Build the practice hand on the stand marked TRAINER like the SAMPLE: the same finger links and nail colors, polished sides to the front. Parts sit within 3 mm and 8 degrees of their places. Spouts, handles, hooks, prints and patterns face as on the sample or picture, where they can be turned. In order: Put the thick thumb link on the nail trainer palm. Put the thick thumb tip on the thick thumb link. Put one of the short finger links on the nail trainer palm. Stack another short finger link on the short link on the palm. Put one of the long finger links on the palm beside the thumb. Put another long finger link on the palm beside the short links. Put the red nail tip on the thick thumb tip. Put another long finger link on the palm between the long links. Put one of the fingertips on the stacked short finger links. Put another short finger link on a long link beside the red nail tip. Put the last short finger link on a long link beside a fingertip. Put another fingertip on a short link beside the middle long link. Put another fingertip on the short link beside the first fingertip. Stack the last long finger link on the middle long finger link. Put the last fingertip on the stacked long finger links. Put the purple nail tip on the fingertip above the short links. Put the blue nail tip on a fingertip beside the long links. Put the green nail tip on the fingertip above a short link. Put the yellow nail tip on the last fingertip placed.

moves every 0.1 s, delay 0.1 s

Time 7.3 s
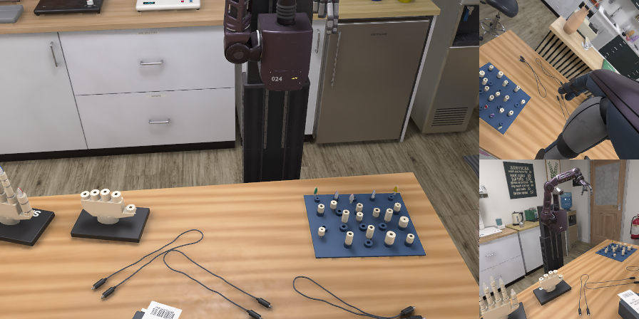C539 R560626542500600500507500400080t513489603i520589604m505590605r491534556l482532550e505605602

B552537507
B546533507
B539529506
B531522505
B521515503
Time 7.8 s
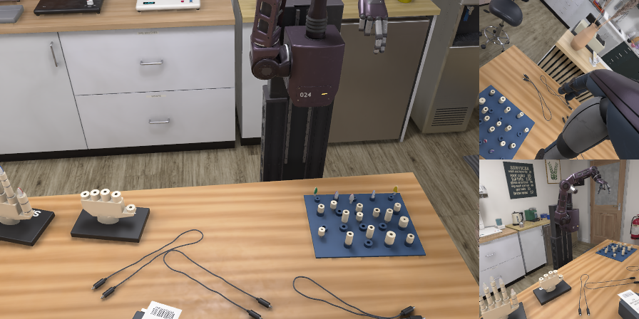C539 R583627518500600500509500400080t513489603i520589604m505590605r491534556l482532550e526605577

B510507501
hold
hold
hold
hold
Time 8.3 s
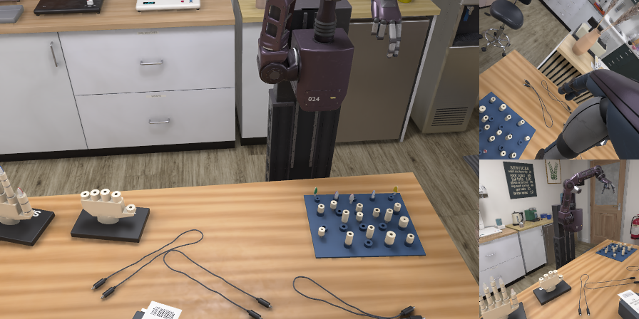C539 R587626514500600500510500400080t513489603i520589604m505590605r491534556l482532550e531605572

hold
hold
hold
R501507497t500502501i500498501m500498500
R503517493500499500500t500512501i500485501m500488500e492503487
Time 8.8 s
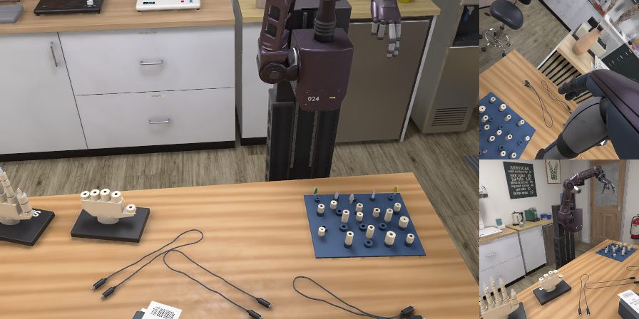C539 R587626514500600500510500400080t513489603i520589604m505590605r491534556l482532550e531605572

R505530486500498500500i500486501e487506476
R506540481500496500500t500513500i500489500m500488500e487508472
R507548477500496500500t500511500i500491499m500488500e489511469
R508552477500496500500t500502500i500500499m500498500e492513468
R509554476500496500500t500513500i500494500m500494500r500500499e493516464
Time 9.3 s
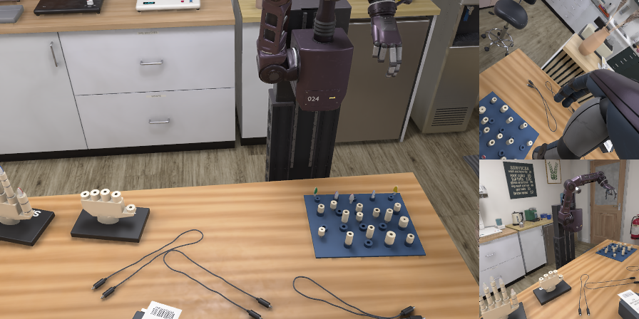C539 R589640507500600500513500401056t513505604i520573605m505574605r491534556l482532550e526608562

R508555476500495500500t500505500m500495500r501500500e495519462
R508555475500495500500m500495500r501500500e497522461
R508555475500495500500t500505499i500496500m500496499r500499500e498525461
R508554475500495500500t501519497i499490499m500491498r499500498l500501498e501527463
R509554476500495500500t500499500i501500500m500499500r499500500l501500500
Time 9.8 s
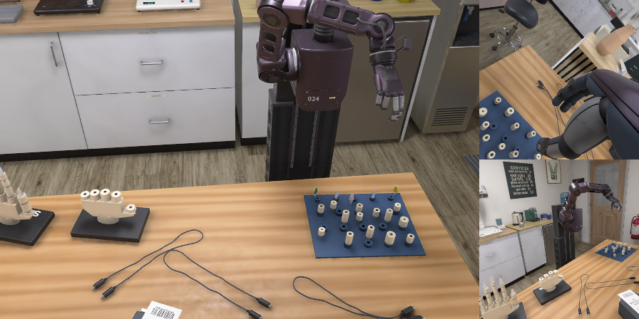C539 R592666495500600500521500402041t513513604i520566605m505567605r492534555l482532550e525617545

R508554476499496500500i500503500l500500501e505529468
R509555477499496500500r500500501e506533468
R508556477500496500500i500502500
R509556477500496500500e506541469
R508555477500496500500e506542472
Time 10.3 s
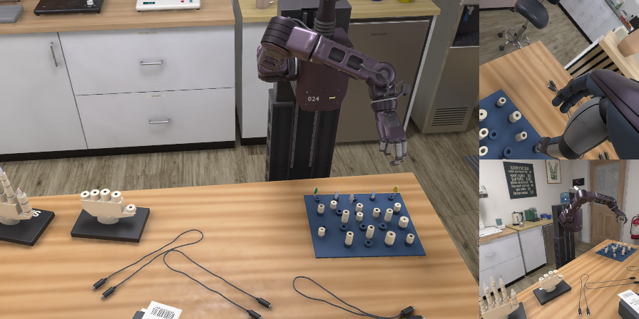C539 R596691484500600500528500404041t513513604i520566605m505566605r491534555l482533550e527632529

R509555477499496499500e505547472
R508554478499496499500e507545477
R508554479499496500500e509544481
R507552480499497500500e509545484
R507547482499497500500e508544487
